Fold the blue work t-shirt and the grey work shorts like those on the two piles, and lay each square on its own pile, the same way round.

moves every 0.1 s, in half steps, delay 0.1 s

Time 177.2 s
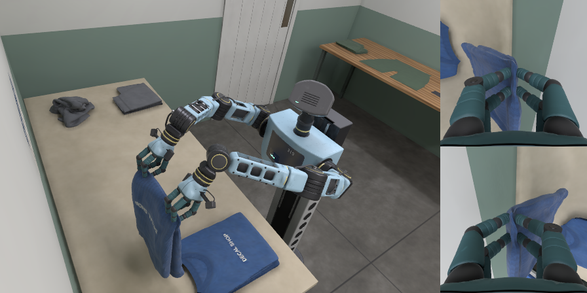C539 R459686430449579466565561544003t520489628i519508627m481510629r481491628e519668515 L488686388449579465435438456003t517510628i519491627m481491628r481510628e590663412

B483554501
B485548501
B487541501
B489534501
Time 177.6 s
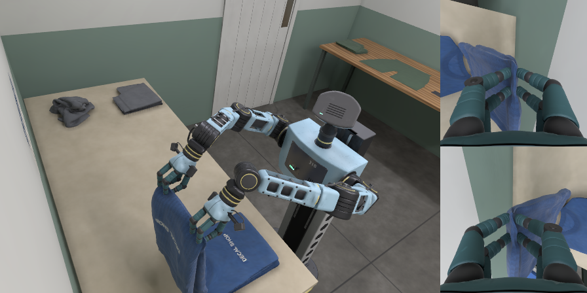C539 R477686416449579466565561544003t520489628i519508627m481510629r481491628e536668501 L506686374449579465435438456003t517510628i519491627m481491628r481510628e607663398

B491527501
B494519500
B497510500
hold
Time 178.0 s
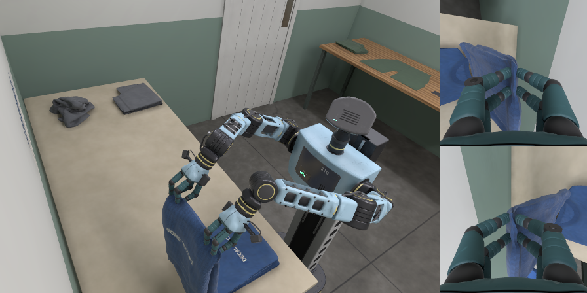C539 R484686410449579466565562544003t520489628i519508627m481510629r481491628e543668495 L513686368449579465435438456003t517510628i519491627m481491628r481510628e614663392

L498500505
hold
hold
hold
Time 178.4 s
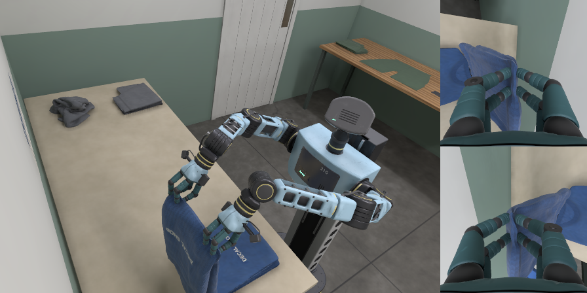C539 R483686411449579465565561544003t520489628i519508627m481510629r481491628e543668495 L512686369449579465435438456003t517510628i519491627m481491628r481510628e615663392

hold
hold
hold
R502500503500500500500
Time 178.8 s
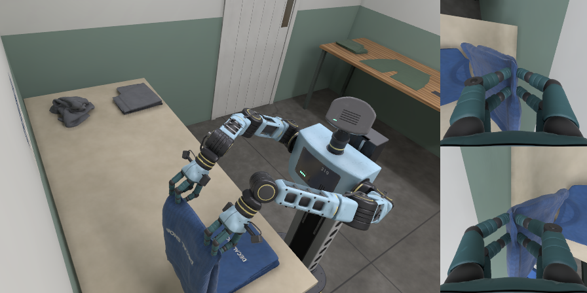C539 R483686411449579465565561544003t520489628i519508627m481510629r481491628e543668495 L512686368449579465435438456003t517510628i519491627m481491628r481510628e615663392

hold
hold
hold
hold
